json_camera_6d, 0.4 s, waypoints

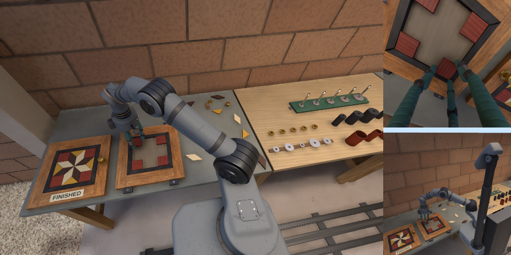R -282 65 864, 0 62 78, -9 78 -62, 58. Base. Head -10 52. Camera 767, 0 -62 -79
{"arm": {"position": [-0.282, 0.065, 0.864], "rotation": [0.996, 0.066, -0.054, -0.086, 0.781, -0.619], "gripper": 0.058}, "base": [0.000, 0.000, 0.000], "head": [-0.173, 0.908]}

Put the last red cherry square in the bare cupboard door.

{"arm": {"position": [-0.283, 0.070, 0.873], "rotation": [0.996, 0.071, -0.058, -0.092, 0.780, -0.619], "gripper": 0.052}, "base": [0.000, 0.001, 0.000], "head": [-0.175, 0.907]}
